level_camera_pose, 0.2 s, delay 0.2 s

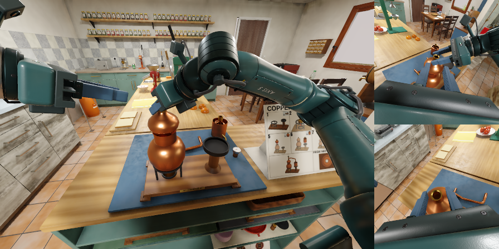R -74 144 338, -59 61 53, 66 -1 75, 44. L -146 80 257, 62 40 68, 74 0 -67, 33. Base. Head -17 31. Camera 457, 0 51 86, 100 0 0
R481536334441561553566499575044 L463520314562540568574500433033 B500500500 E500500

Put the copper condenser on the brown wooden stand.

R490528333444562555570500571054 L464520314
